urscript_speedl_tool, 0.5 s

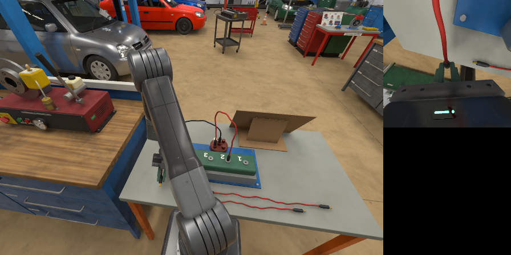R -149 727 437, -21 86 -47, 96 27 7, 14. Base. Camera 802, 0 67 75, 100 0 0

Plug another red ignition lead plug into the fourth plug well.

speedl(in_tool([-0.011, 0.072, -0.162, 0.11, 0.97, -0.66]), a=5)
rq_move(255)
set_base([0.000, 0.000, 0.000])
